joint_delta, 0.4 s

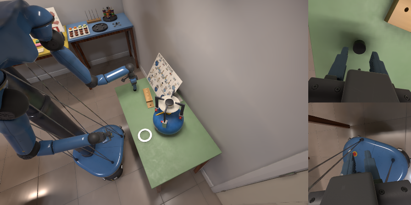R joints -17 -32 106 27 -58 -16, 253 -71 7, 18 47 -87, 41 -84 -36, 21. L joints 26 6 88 0 -94 -6, 434 390 56, 0 0 -100, 35 -94 0, 46. Torso joints 705. Base. Camera 607 -552 1046, 0 59 -80, 100 -6 -4

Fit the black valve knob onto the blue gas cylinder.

L500502468500530500500 B500500500
